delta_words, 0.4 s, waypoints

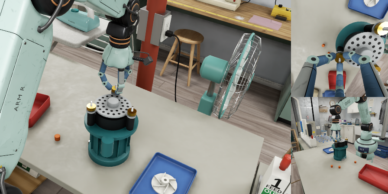R -26 517 765, 0 100 0, -65 0 -76, 21, tips 0 -19 146, 17 8 146, -15 10 146. Base. Camera 733, 8 58 81, 99 -13 0

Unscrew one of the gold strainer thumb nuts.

R right 0 cw 51 open 6t500497500i502502500m497502500 B500500500
